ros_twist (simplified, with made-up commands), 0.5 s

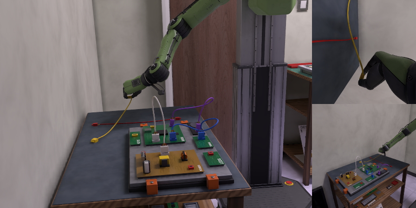R 114 -696 879, -77 -24 -59, 29 -96 0, 6, tips 16 30 124, 16 58 126, 6 45 62, -10 43 56. Base. Camera 1671 -613 1271, -96 3 -27, 4 100 -5

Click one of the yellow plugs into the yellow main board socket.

twist: {linear: {x: 0.007, y: -0.012, z: 0.016}, angular: {x: -0.32, y: -0.32, z: -0.49}}
gripper: {position: 0.000}
thumb: {thumb_x: -0.002, thumb_y: 0.000, thumb_z: -0.002}
index: {index_x: 0.000, index_y: 0.000, index_z: 0.000}
middle: {middle_x: 0.000, middle_y: 0.000, middle_z: 0.000}
ring: {ring_x: 0.000, ring_y: 0.000, ring_z: 0.000}
cmd_vel: {linear: {x: 0.000, y: 0.000}, angular: {z: 0.000}}
